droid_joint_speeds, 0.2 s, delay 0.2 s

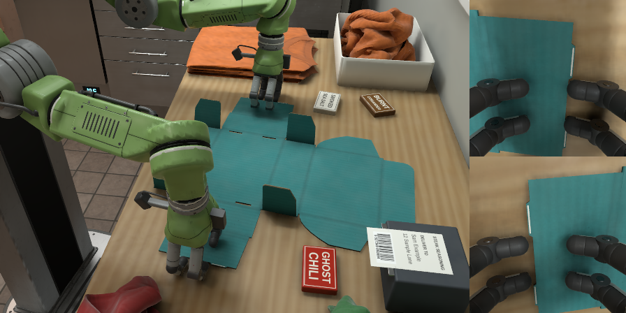R joints 14 -8 61 40 47 -117 -64, 508 -267 1, 0 14 -99, 0 99 14, 30, tips 18 -23 131, 18 23 131, -18 23 131, -18 -23 131. L joints 8 -4 42 62 53 -126 -52, 507 220 1, 0 -14 -99, 0 99 -14, 30, tips 18 23 130, 18 -23 131, -18 -23 131, -18 23 130. Torso joints 823. Base. Camera 709 -727 613, -22 75 -63, 96 28 0

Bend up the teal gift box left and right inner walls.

[-0.03, 0.01, 0.01, -0.01, 0.00, 0.00, 0.03, 0.76, 0.000, 0.000, 0.000, 0.000, 0.000, 0.000, 0.000, 0.000, 0.000, 0.000, 0.000, 0.000, -0.03, -0.01, 0.02, 0.00, 0.00, -0.01, 0.03, 0.76, 0.000, 0.000, 0.000, 0.000, 0.000, 0.000, 0.000, 0.000, 0.000, 0.000, 0.000, 0.000, 0.000, 0.000, 0.000, 0.00]
